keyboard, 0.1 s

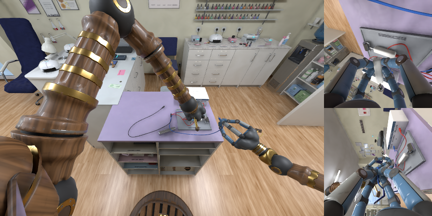R 353 535 395, -58 -1 81, -58 71 -41, 4, tips 0 -9 179, 10 0 178, 0 15 180, -13 0 180. L 240 600 512, 42 79 45, -55 61 -57, 23, tips 0 23 177, 20 -9 174, 6 -20 175, -20 7 175. Base. Camera 701, 0 72 69, 100 0 0

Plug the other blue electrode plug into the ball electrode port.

R> a8 f6 s1 x4 L> k2 q1 j2 x15
